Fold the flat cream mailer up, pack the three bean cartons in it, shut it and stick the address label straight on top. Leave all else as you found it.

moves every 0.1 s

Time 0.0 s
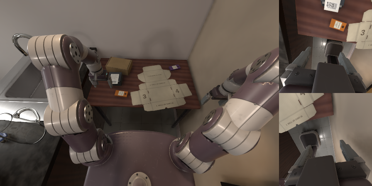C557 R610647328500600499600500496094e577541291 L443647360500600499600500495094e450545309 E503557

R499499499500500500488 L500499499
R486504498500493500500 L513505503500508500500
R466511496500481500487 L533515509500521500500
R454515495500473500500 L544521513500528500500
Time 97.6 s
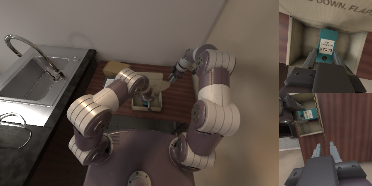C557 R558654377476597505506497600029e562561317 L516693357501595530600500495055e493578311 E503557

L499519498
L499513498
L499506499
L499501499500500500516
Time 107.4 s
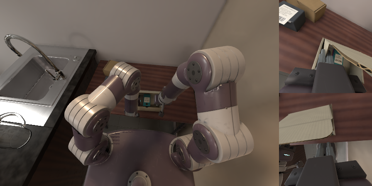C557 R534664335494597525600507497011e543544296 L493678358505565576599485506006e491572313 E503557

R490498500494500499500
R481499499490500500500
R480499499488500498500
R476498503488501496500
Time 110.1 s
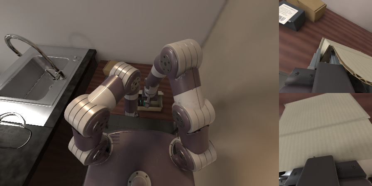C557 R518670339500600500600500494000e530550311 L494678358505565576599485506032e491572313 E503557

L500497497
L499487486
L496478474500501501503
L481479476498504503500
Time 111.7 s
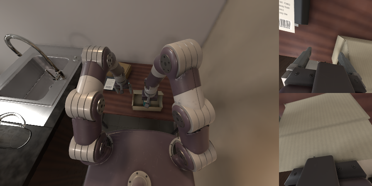C557 R518670339500600500600500494000e530550311 L473680369505600502600495494091e466568331 E503557

hold
L501499498
hold
hold
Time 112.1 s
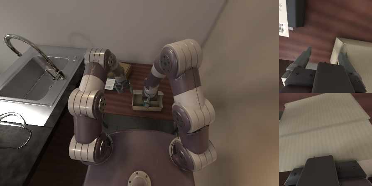C557 R518670339500600500600500494000e530550311 L475684371509600500599491494091e465570332 E503557

hold
L501500499
hold
hold
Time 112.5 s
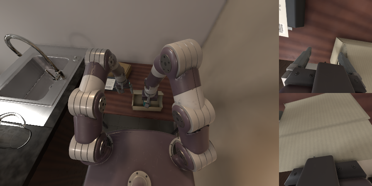C557 R518670339500600500600500494000e530550311 L475685371509600500599491494091e465570332 E503557

hold
R500500499500500500540 L504511499500499500500
R500500499500500500540 L507522499
R500500499500500500540 L505523499
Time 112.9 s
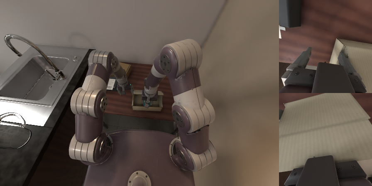C557 R518670339500600500600500494040e530550311 L477690371510600499599490495091e467574334 E503557

R500500499500500500540 L502519498
R500504500500500500540 L500517498500499501503
R500508502500499500527
R500510502 L500516498
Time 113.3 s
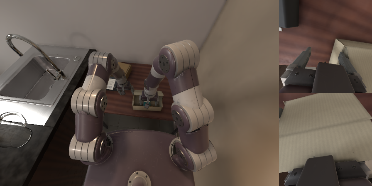C557 R518672339500600501600500495094e530551314 L478691373514599499599486495093e466577337 E503557

R501511500
R501513498
R501516496
R501521497
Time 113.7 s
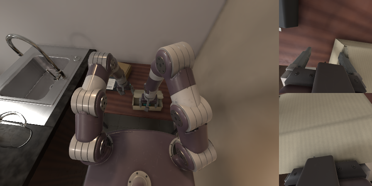C557 R518677337500600502600500495094e528554316 L478691374515599500599485495093e466577337 E503557

R501525500
R502525508
R501523516
R501517519
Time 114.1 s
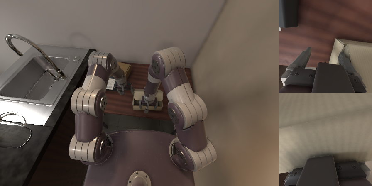C557 R518686339501600502600500496094e526562321 L478691373515599499599485495093e465577337 E503557

R501511519
R501510513
R501511507
R501508503
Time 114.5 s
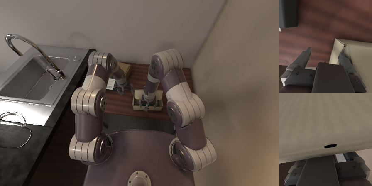C557 R518689343500600502600500495094e526566325 L478691373515599499599485495093e465577337 E503557

hold
hold
R501507502497500500500 L498499498500499508500
R501507503496500500500 L496482499500498509500
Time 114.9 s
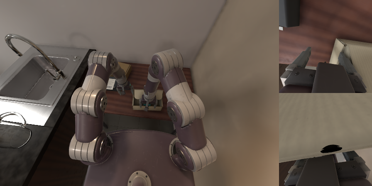C557 R518689343500600500600500495094e526566324 L477689372511599499599489496094e466576335 E503557

R501507501496499500500 L497467502501499509500
R501507501497499500500 L499458505501499507500
R501507501497499500500 L503458507500499506500
R501507501497499500500 L507463508500500505500
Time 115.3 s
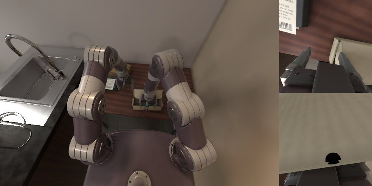C557 R518689343500600497600500495094e527566325 L477672374502600500600498498094e468565330 E503557

R501507501496499500500 L517478506
L525494502
R501507501497498500500 L520507500
R501507501497498500500 L510513498
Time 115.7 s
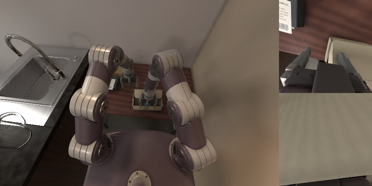C557 R518689343500600493600500496094e527567325 L485671375500600500600500497094e473564328 E503557

R501507501499499500500 L503512496
R501507500502499500500 L501507494500500500500
R501507501505499500500 L500507491
R501507501506499500500 L499509490
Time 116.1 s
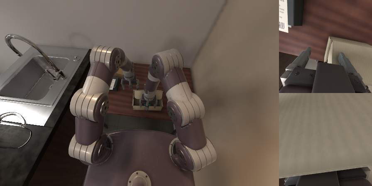C557 R518689343500600499600500496094e527566324 L486674373501600501600499498094e474565329 E503557

R502507501506499499500 L499512488
R501507501506499500500 L499515487
R500507500504499501500 L499518486
R500505498e499504500 L499521484
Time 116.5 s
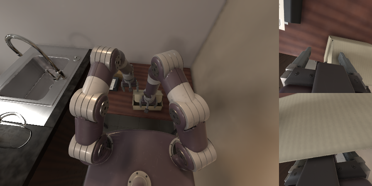C557 R518689343501600509600500497094e526566322 L486677371503600503600497499093e474566329 E503557

R499499494 L498523484
R500491490497500500500 L499525487
R501480486496500500500 L499518494
R500477486496500500500 L499514494
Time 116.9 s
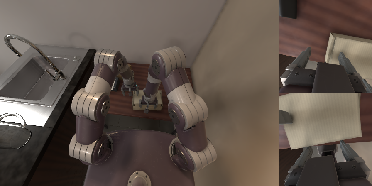C557 R518684339501600505600499497094e526561318 L485686366501600500600499498094e475570329 E503557

R500485490 L499513495
L499512497
R500499499 L499508499
L499503499
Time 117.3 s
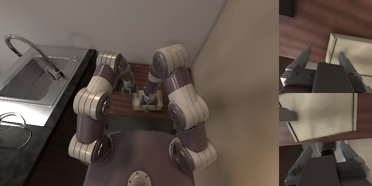C557 R518681337501600504600499497094e526558317 L485690366501600500600499497094e475573331 E503557

hold
hold
R507499506500488500487 L494487499502504501500
R515498512500475499473 L487474500504510500490
R517498514500471499500 L481479502507516500500
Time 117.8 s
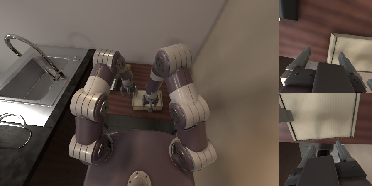C557 R521681340500600503599499516067e529558318 L483684365502600503599499490084e473568328 E503557

R517498514499470499487 L476491503510522501493
R518499514499470498500 L473497504513524502500
R518499515500470498486 L473499504515524504493
R517498514500470499500 L474498504516524506500
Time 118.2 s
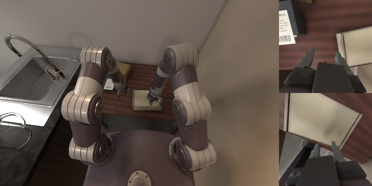C557 R529681347500600502581498558040e536559321 L471682367503598521590507456070e466563325 E503557

R517498513500471499487e507501503 L474497504516525507494e483498498
R518498514500471499500 L473497504516524510500
R518498515499470499486 L472498505517522513493
R517498514499470499500 L474498504516520514500
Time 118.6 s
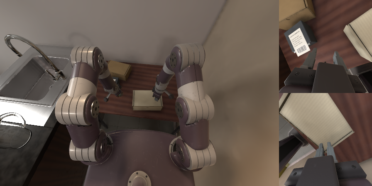C557 R536680354500600501547499588013e542560323 L460681370502590544565532431057e459564324 E503557

R517498514500471500487 L474497504515520515493
R518498514500471500500 L474497504514520515500
R516499512500473499500 L474497503514519514493
R510499508500483499500 L473498503514520513500
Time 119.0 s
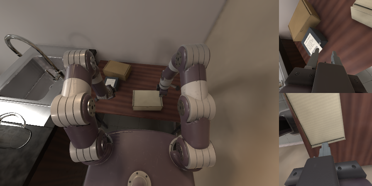C557 R544679360500600500505500600000e547562326 L448680372500578562532559426043e450567324 E503557

L474498504513521513493
R500499499501499500500 L474498504513521513500
L476498502511519512500
L485498501507511508500
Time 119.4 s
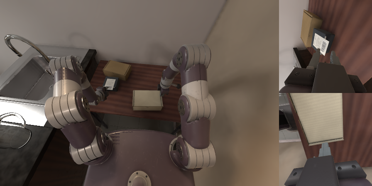C557 R545679361500600500500500600000e548562326 L437680373508566575496575434036e435573323 E503557

L496499500503503502500
hold
L501499499500500500500
hold
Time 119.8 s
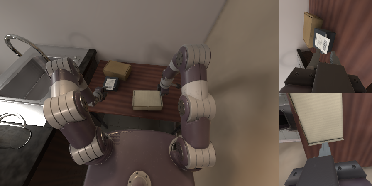C557 R545679361500600500500500600000e547562326 L435680374509564576492577436036e433575322 E503557

L500500501
L500507510
L501514519
L502517521
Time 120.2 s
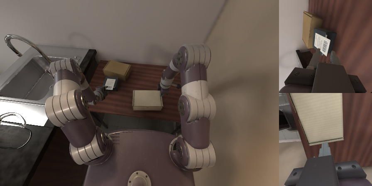C557 R545679361500600501500499600000e547562326 L435683379509564576493577436036e434578325 E503557

L503515519
L502510512
L501504505
L501500501
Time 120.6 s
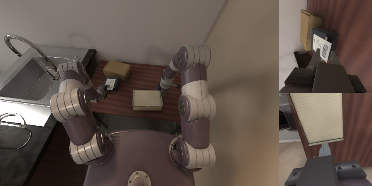C557 R545679361500600500500500600000e547562325 L436689384509564576493577436036e435584328 E503557

hold
hold
L500499499500500500464
hold
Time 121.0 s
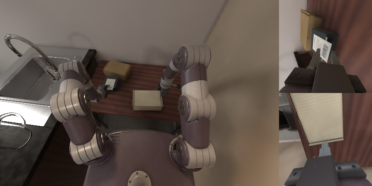C557 R545679361500600500500500600000e547562326 L436689384509565576493576436022e435584329 E503557

L500499500
hold
hold
hold
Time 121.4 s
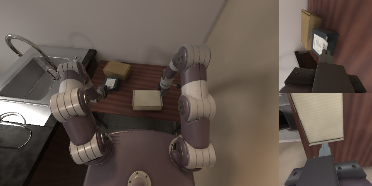C557 R545679361500600501500499600000e547562327 L436688385509564577493577437001e435584329 E503557

hold
hold
R499500500 L501490504
R498500500 L501477506
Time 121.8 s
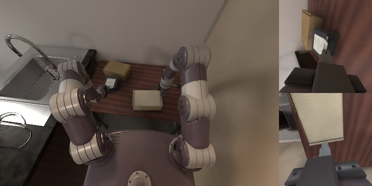C557 R544679361500600501500499600000e547562326 L436686385509564577493577437001e435582328 E503557

L501468506
R500498498500500500500 L502457505
L506456502500502500500
L513459501500506500500
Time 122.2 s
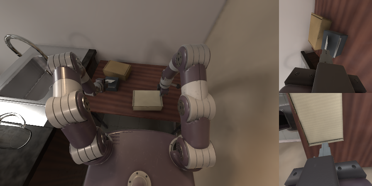C557 R544679361500600500500500600000e547562326 L437670387510564576492577436000e438567322 E503557

L530473496500515500500
L548488488500524500500
L558495483500529500500
L562498480500531500500
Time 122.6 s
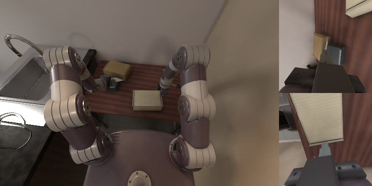C557 R544679361500600500500500600000e547562326 L455662383532565569472576442000e443561319 E503557

L564499478500532499500
L563500477500532499500
L562500477500532499500
L561500477500532499500
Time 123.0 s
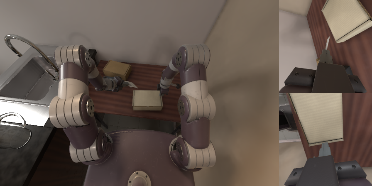C557 R544679361500600500500500600000e547562326 L483662374560565547448576461000e451561322 E503557

L561499476500532499500
L560499475500532499500
L559500475499533500500
L554500477499530500500
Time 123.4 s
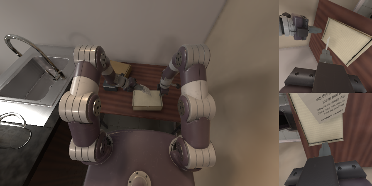C557 R544679361500600500500500600000e547562326 L509663365575565513436576489000e463563326 E503557

L533499485500518499500
L511499493500507499500
hold
hold
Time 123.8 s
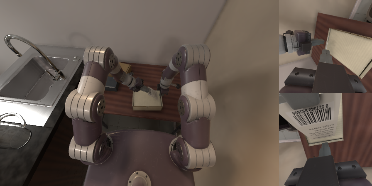C557 R544679361500600500500500600000e547562326 L518662361576565500435576500000e468565327 E503557

hold
hold
R496500499 L500507499
R492500499 L499514499
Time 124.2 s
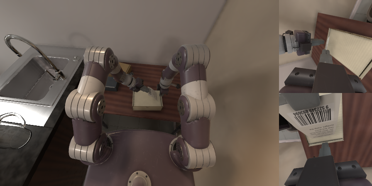C557 R543680361500600500500500600000e546562326 L518664361576565500435576500000e468566328 E503557

R490500499 L495516500500500498500
R490500499 L490515499500500496500
R490500499 L486515499500500495500
R491500499 L485515499501500493500
